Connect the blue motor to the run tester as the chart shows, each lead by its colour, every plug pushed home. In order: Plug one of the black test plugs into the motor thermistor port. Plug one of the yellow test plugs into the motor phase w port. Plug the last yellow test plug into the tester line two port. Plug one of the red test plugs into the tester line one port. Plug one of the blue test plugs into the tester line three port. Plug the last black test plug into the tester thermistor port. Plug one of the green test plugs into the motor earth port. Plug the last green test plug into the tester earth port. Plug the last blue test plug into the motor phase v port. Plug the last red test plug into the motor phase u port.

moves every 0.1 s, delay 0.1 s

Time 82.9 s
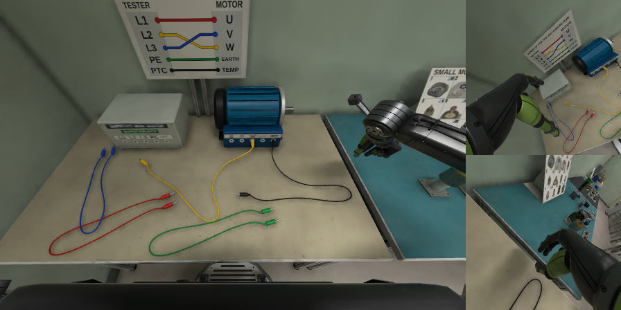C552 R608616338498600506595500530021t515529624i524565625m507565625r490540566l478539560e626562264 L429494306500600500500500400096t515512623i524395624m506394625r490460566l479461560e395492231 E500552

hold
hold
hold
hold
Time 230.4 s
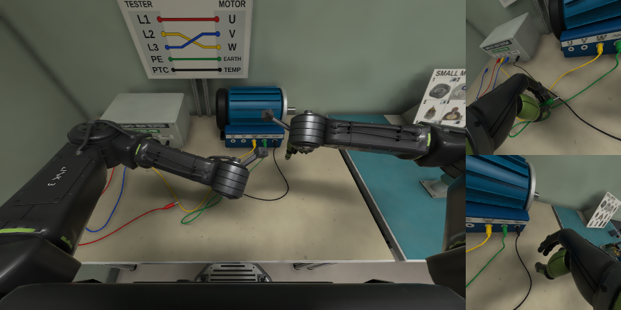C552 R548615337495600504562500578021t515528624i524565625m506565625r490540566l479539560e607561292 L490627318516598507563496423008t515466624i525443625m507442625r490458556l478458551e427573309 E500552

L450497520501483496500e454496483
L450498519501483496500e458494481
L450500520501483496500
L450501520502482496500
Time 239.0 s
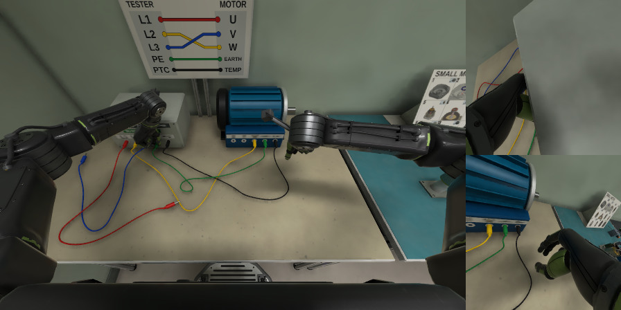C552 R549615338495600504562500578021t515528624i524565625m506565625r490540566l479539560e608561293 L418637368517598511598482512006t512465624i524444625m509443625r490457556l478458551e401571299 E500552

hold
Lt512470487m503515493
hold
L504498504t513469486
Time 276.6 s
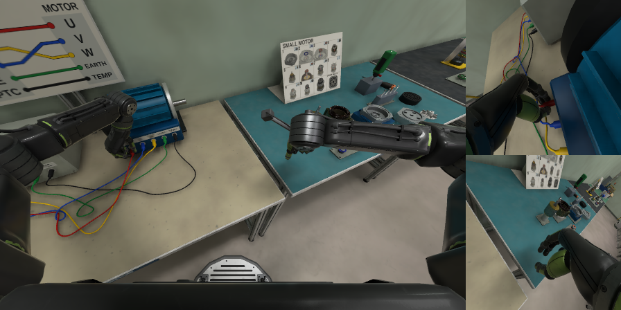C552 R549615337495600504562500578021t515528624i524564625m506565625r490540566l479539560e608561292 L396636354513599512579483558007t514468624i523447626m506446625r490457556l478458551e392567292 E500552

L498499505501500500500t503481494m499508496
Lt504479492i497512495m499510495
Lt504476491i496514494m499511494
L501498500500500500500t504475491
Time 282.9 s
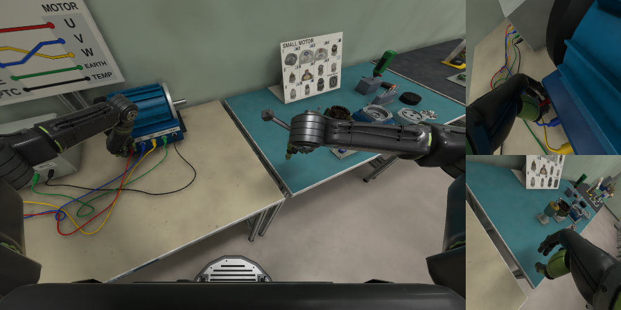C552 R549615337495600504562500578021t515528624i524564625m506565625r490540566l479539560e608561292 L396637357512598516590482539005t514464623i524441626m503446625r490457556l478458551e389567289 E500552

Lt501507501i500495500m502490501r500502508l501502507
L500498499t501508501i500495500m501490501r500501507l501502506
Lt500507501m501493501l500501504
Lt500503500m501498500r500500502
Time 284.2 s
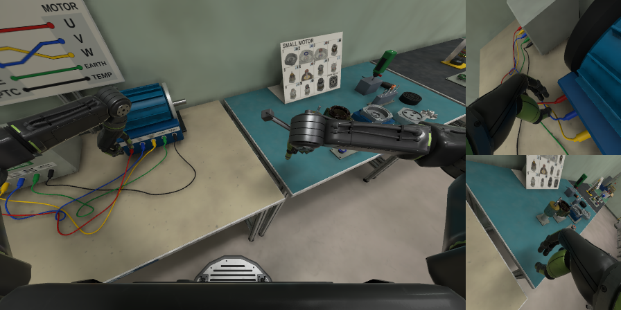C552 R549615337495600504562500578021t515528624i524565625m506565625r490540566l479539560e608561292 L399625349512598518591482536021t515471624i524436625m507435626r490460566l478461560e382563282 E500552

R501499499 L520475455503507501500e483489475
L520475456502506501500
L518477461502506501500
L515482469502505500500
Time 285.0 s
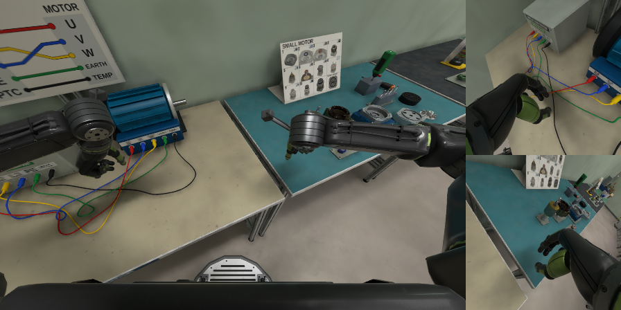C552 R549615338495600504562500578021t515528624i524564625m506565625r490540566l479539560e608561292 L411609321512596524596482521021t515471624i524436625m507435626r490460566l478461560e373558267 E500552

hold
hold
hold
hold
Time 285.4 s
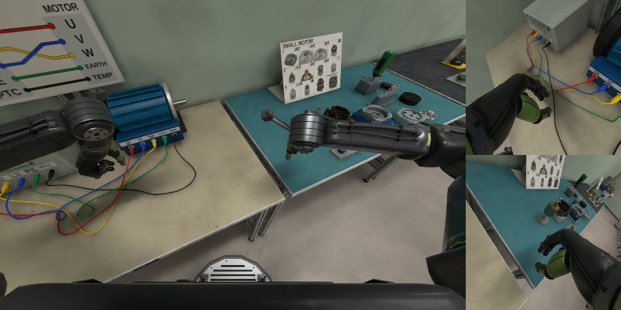C552 R549615338495600504562500578021t515528624i524565625m506565625r490540566l479539560e608561292 L411608321513596523596482521021t515471624i524436625m507435626r490460566l478461560e373558267 E500552

hold
hold
hold
hold
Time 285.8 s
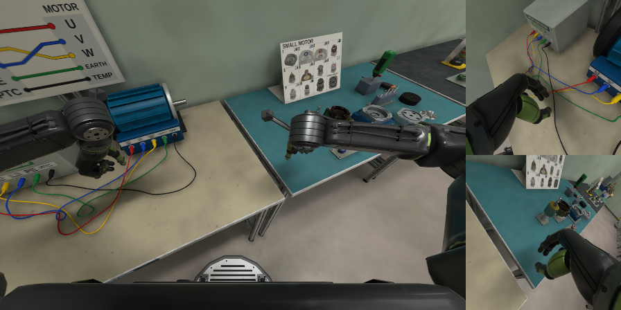C552 R549615338495600504562500578021t515528624i524564625m506565625r490540566l479539560e608561292 L411608321513596523596482521021t515471624i524436625m507435626r490460566l478461560e373558267 E500552

done
